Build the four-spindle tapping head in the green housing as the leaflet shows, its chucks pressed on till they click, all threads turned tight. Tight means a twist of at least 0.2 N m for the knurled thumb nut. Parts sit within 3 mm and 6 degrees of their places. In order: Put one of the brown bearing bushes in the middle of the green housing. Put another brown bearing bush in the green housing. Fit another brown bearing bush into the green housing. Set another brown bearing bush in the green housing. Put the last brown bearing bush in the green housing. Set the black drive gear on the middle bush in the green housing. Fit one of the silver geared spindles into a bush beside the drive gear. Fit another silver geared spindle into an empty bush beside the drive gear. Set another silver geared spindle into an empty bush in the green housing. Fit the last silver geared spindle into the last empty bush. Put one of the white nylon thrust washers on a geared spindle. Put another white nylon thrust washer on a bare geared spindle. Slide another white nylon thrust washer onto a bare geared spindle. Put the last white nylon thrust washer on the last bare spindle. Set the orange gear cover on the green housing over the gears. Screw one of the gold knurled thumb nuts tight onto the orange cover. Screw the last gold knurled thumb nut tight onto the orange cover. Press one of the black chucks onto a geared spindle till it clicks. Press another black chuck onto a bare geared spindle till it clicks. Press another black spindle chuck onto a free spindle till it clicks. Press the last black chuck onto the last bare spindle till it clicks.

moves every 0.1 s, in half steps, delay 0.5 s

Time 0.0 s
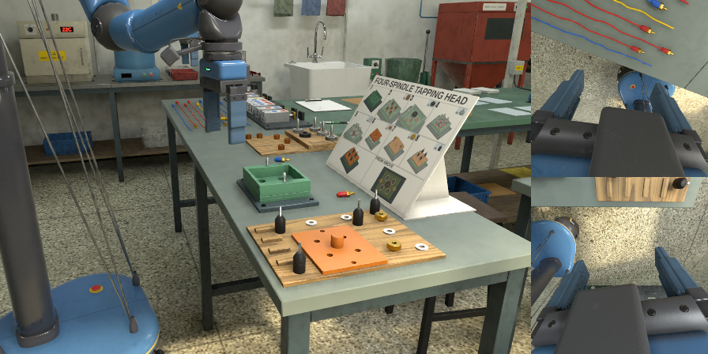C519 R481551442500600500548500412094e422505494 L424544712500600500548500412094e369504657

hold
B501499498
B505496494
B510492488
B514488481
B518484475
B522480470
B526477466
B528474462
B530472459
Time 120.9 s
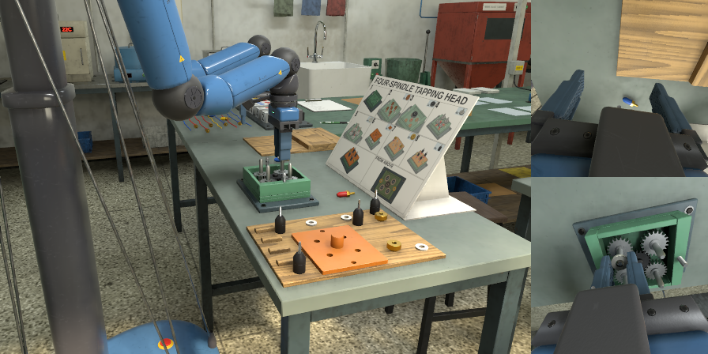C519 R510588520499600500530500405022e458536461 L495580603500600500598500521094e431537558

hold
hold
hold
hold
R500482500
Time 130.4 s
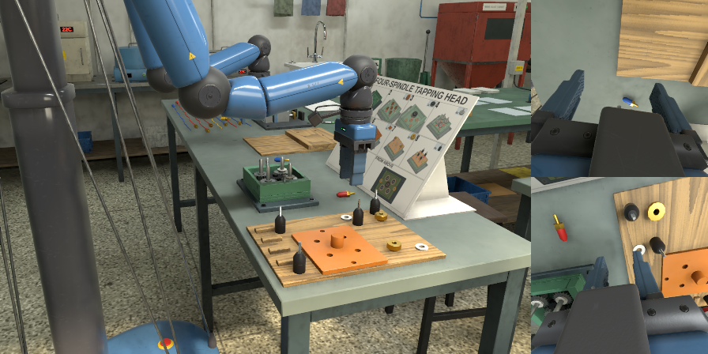C519 R550586475500600500530500405037e475532452 L495580603500600500598500521094e431537558

R551512415
R547520423
R531534448
R514542476
R502542493
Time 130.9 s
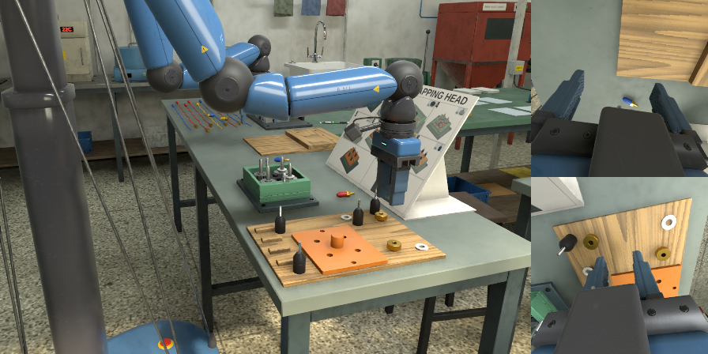C519 R565587450500600500530500405037e487527445 L495580603500600500598500521094e431537558

R500532500
R498518501
R500504500
hold
hold
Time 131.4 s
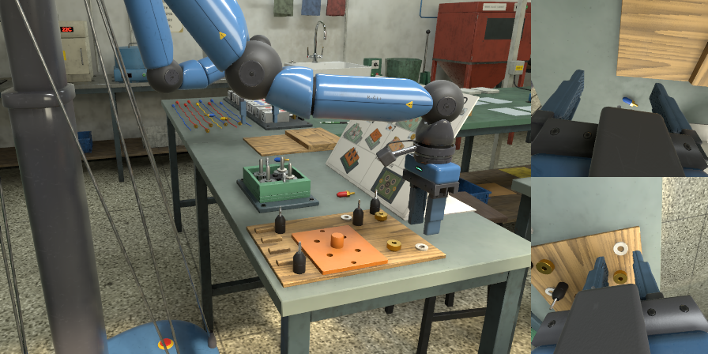C519 R574596435500600500530500405037e496521440 L495580603500600500598500521094e431537558

hold
R498510501
R498518501
R500520500
R503516500
R502508499
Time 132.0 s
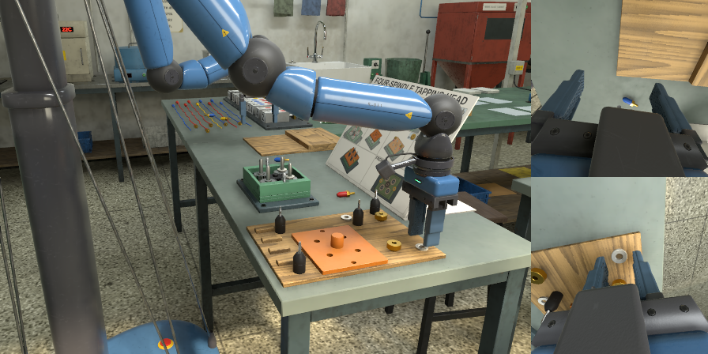C519 R574599435500600500530500405037e496521440 L495580603500600500598500521094e431537558

R500502500
R498500501500500500463
hold
hold
hold
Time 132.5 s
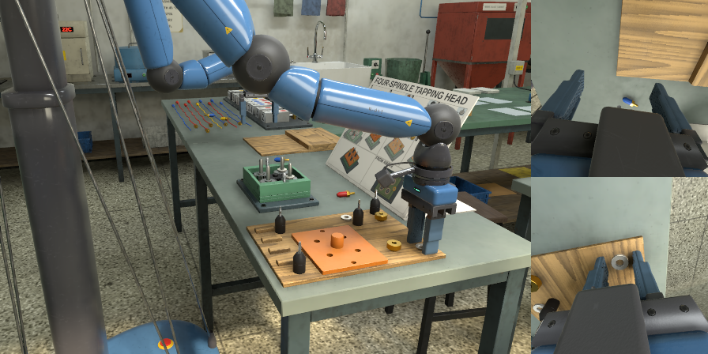C519 R574604436500600500530500405037e498519440 L495580603500600500598500521094e431537558

hold
hold
hold
hold
R497482500
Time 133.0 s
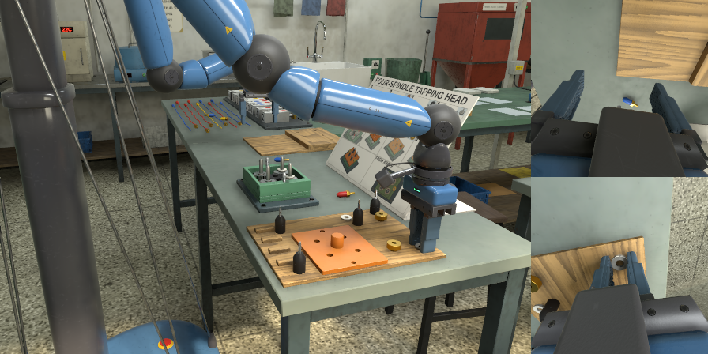C519 R574604436500600500530500405023e498519440 L495580603500600500598500521094e431537558

R492466503
R469456519
R441456535
R421464545
R413474552
R411482556
R411484558501500502500
R412486560
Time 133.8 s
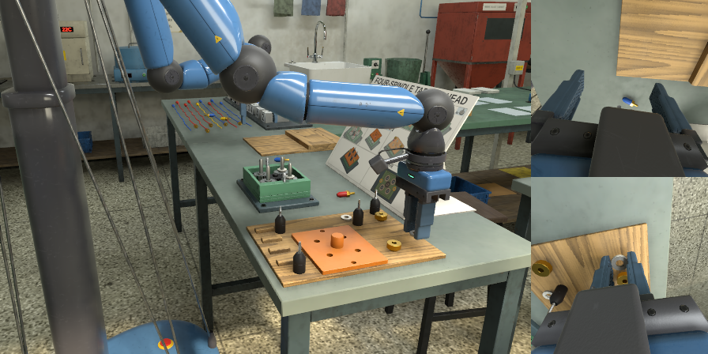C519 R567595440500600500530500405023e487527442 L495580603499600500598501521094e431537558

R415486563
R417486566
R421484568
R425484573
R429484575
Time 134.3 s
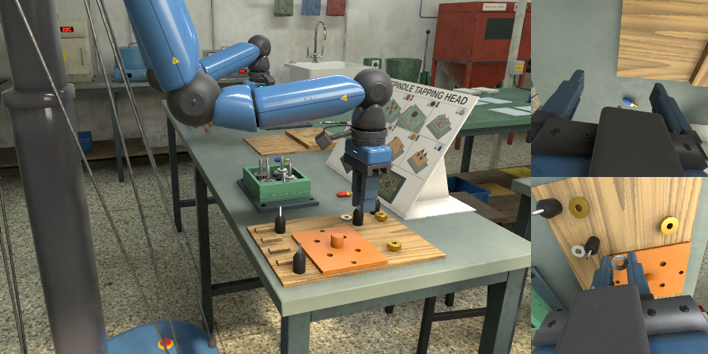C519 R544589455501600500530500405023e464536446 L495580603500600500598500521094e431537558

R433486580
R436486584
R442486588
R446484590
R450484592
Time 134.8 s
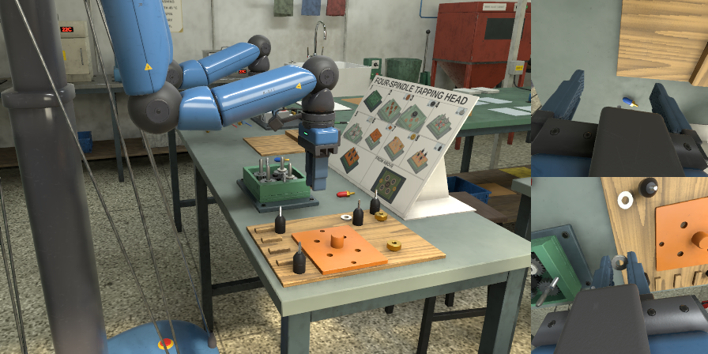C519 R523585474500600499530499405023e449538446 L495580603500600500598500521094e431537558

R452484592
R453488589
R457492581
R468498557
R482506536
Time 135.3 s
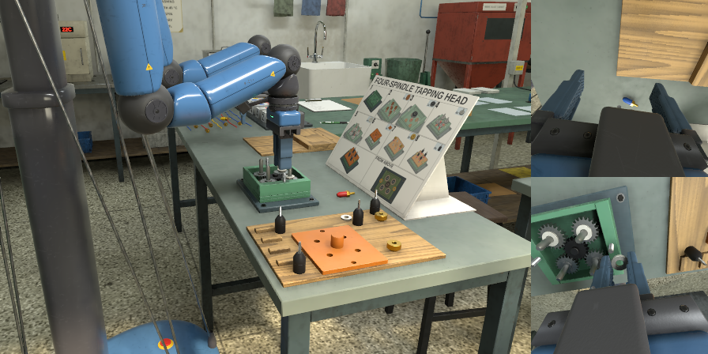C519 R507581497500600499530499405023e447538447 L495580603500600500598500521094e431537558

R492518516
R496522505
R500514500
R500504500
hold
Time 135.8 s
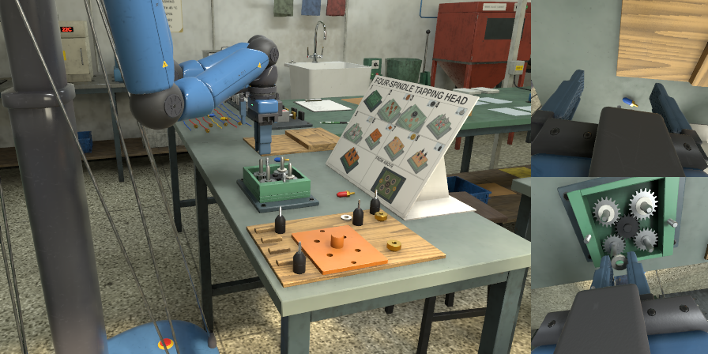C519 R497580515500600500530500405023e450538453 L495580603500600500598500521094e431537558

hold
R500510500
R500522500
R500534500
R500540500
R499536498
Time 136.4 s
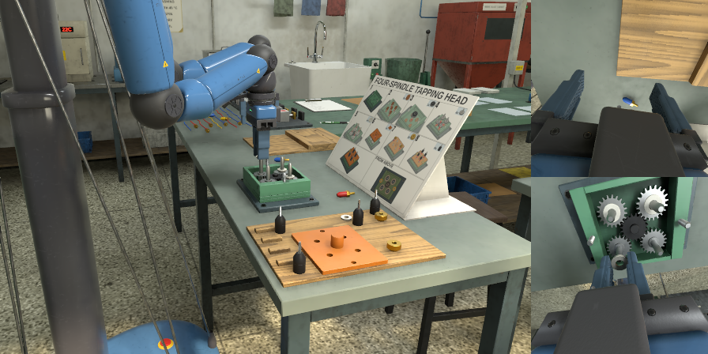C519 R497583516500600500530500405023e450538453 L495580603500600500598500521094e431537558

R499524498500500500510
R500510500500500500507
hold
hold
hold
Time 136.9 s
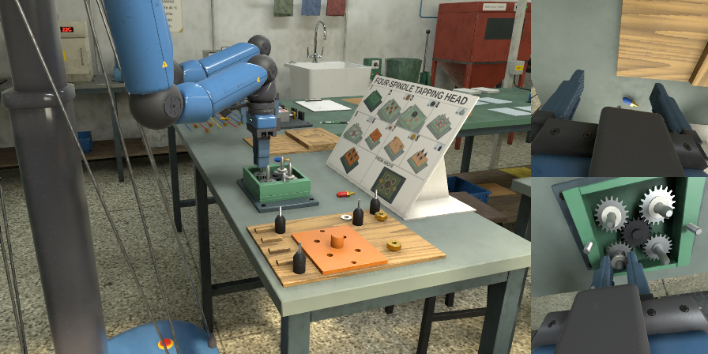C519 R497591516500600500530500405023e449538452 L495580603500600500598500521094e431537558

hold
hold
hold
R500480500
R503458498
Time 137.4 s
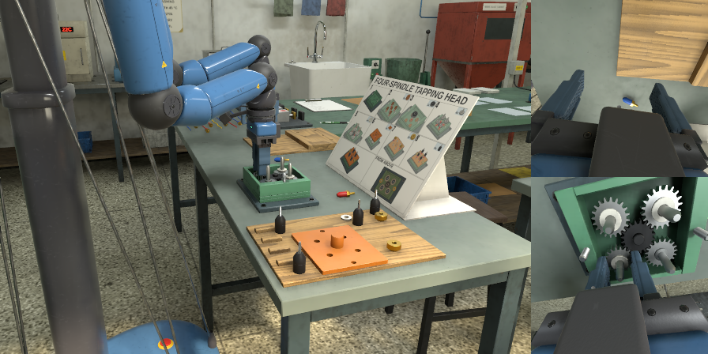C519 R497593516500600500530500405030e449538452 L495580603500600500598500521094e431537558

R515438493500504500500
R530430487500510500507
R553448477500520500500
R573476467500526500500
R582504459498530501500
R585522457500532500500
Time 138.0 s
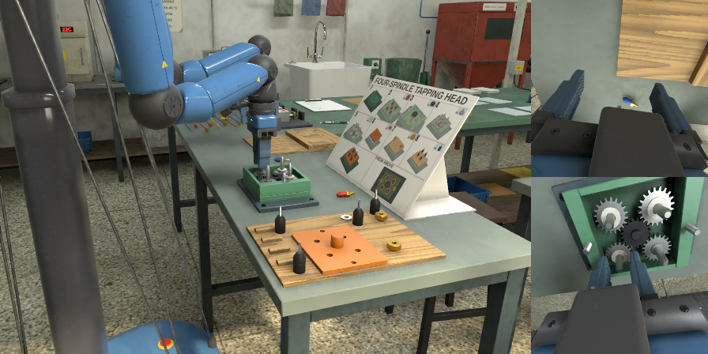C519 R499585515500600500529500404030e450538453 L495580603500600500598500521094e431537558

R581530451499532498500
R576530444499532498500
R568530435499532498500
R561532425499532498500
R551532418500532500500
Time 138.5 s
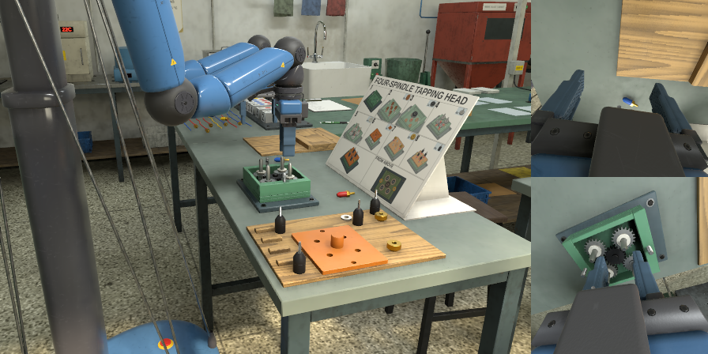C519 R518580506499600500505500400037e458536456 L495580603500600500598500521094e431537558

R544530416502530499500
R538530418500528497500
R533530424499528498500
R524526443497520500500
R518522464499512498500
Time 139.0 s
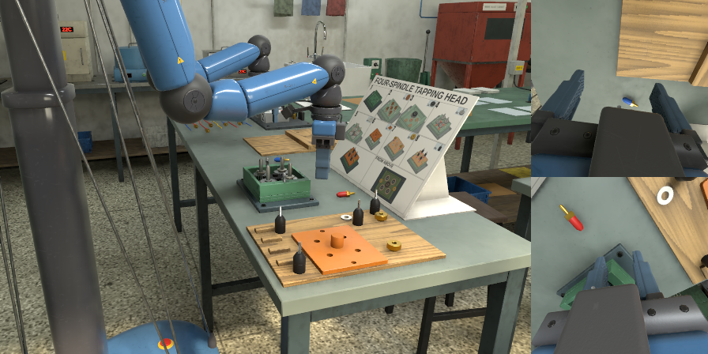C519 R535589487499600500475500403037e464535453 L495580603500600500598500521094e431537558

R508522484499506498500
R502522496
hold
R498504501
R498500501
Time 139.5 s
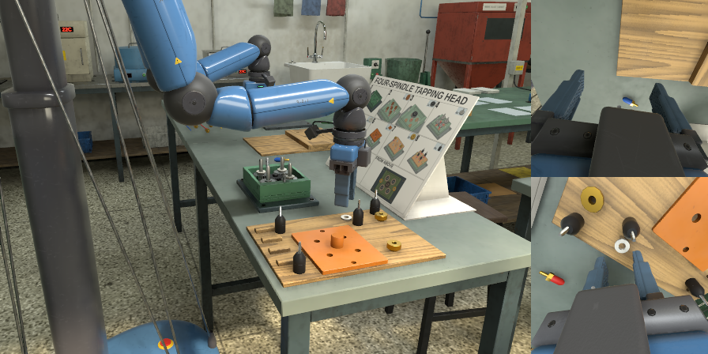C519 R544596470500600500455500411037e466535449 L495580603500600500598500521094e431537558

hold
hold
hold
R500510500
R500518500
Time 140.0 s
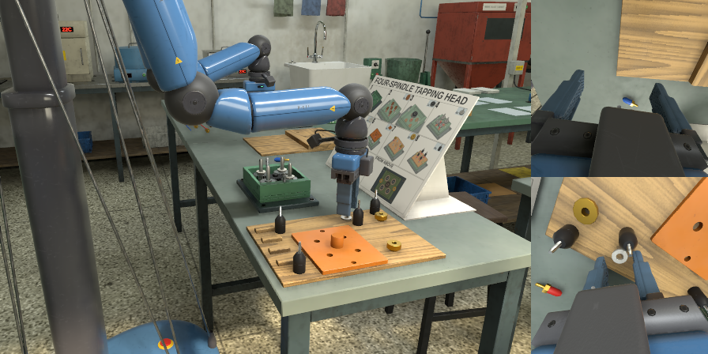C519 R544599469500600500454500411037e466535449 L495580603500600500598500521094e431537558

R500520500
R500516500
R500510500
hold
hold
R500498500500500500463
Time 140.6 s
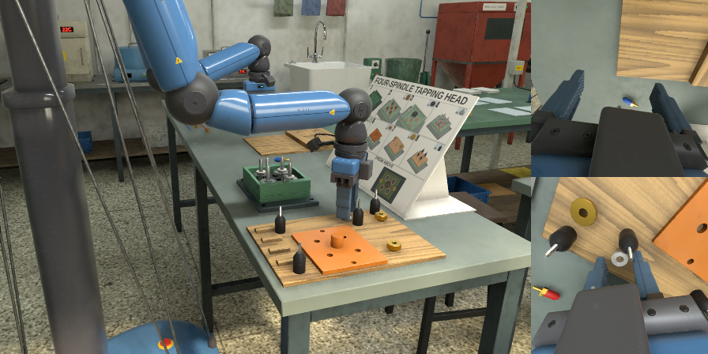C519 R544602469500600500454500411037e467535449 L495580603500600500598500521094e431537558

hold
hold
hold
hold
hold
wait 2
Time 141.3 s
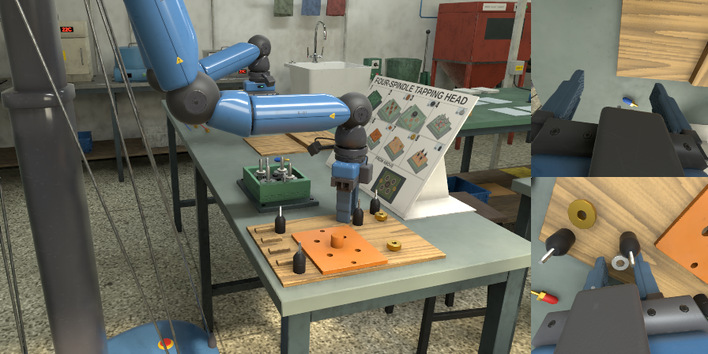C519 R544604469500600500454500411027e467535449 L495580603500600500598500521094e431537558

R497484500
R492466503500496500500
R475452520500486500500
R457448536500476500500
R443454544500470500500
R437462549501468502500
R435470550501466502500
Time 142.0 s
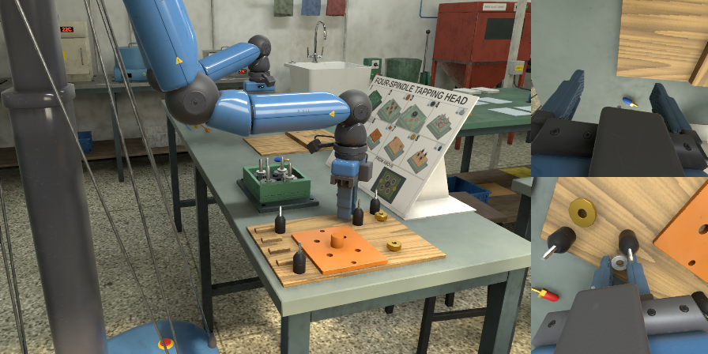C519 R543600470500600500455500411022e466535449 L495580603500600500598500521094e431537558

R437474549501466502500
R437476549500466500500
R437474549500466500500
R434474548500466503500
R435476550501466502500
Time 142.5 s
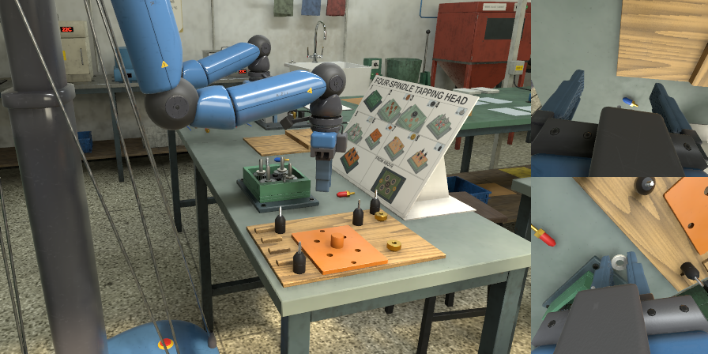C519 R528588482501600500481500402022e455537449 L495580603500600500598500521094e431537558

R440480546500468500500
R445482543500472500500
R460492531501478502500
R476504518501488502500
R490514507501494502500
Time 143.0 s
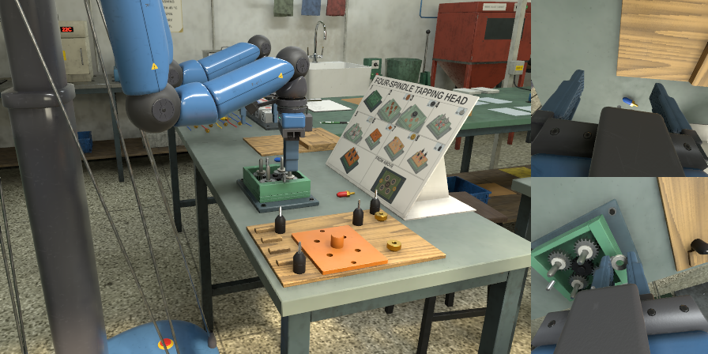C519 R511582495501600500514500401022e448538448 L495580603500600500598500521094e431537558

R497520502
R500516500500500500500
hold
hold
hold
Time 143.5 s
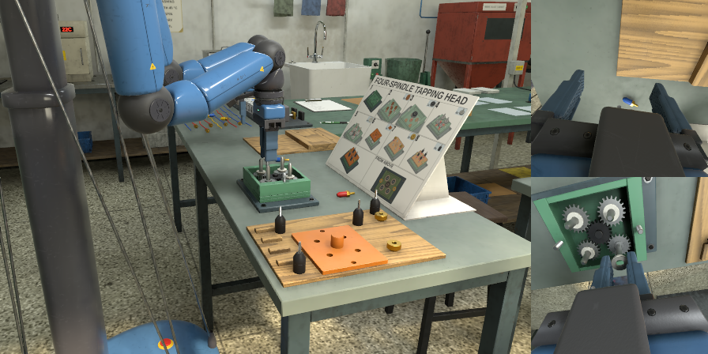C519 R501581502500600500531500405022e446539447 L495580603500600500598500521094e431537558

R500508500
R500520500
R500534500
R500542500
R500536500
R500522500500500500510
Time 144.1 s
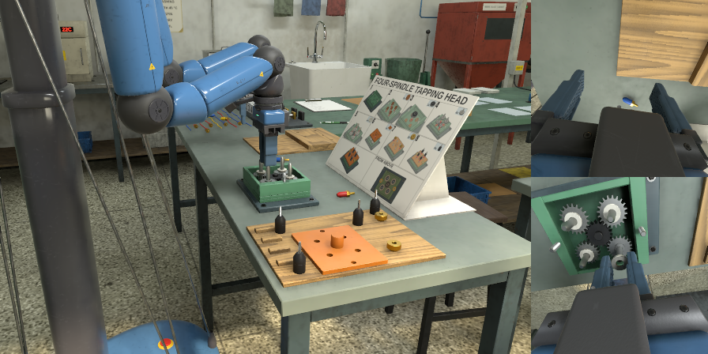C519 R501583502500600500531500405022e446539447 L495580603500600500598500521094e431537558

R500510500500500500508
hold
hold
hold
hold
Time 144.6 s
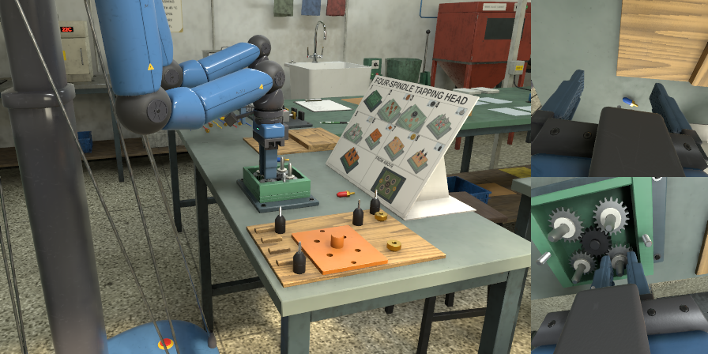C519 R501592502500600500531500405022e445539446 L495580603500600500598500521094e431537558

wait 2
R500480500
R499456498
R497436492
R494430482500500500508
R492450466
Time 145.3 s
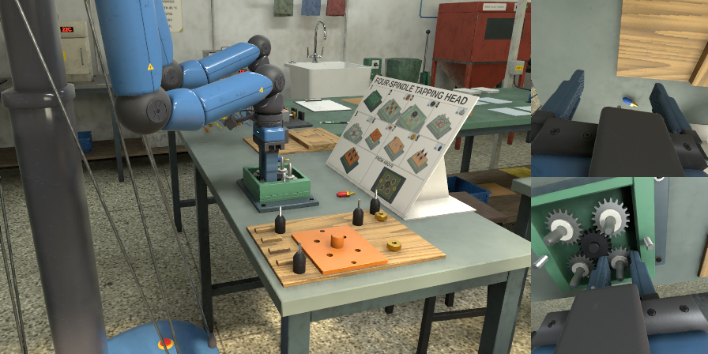C519 R501593502500600500531500405030e445539446 L495580603500600500598500521094e431537558

R493480452
R509502433
R528512415
R542516410
R547516411
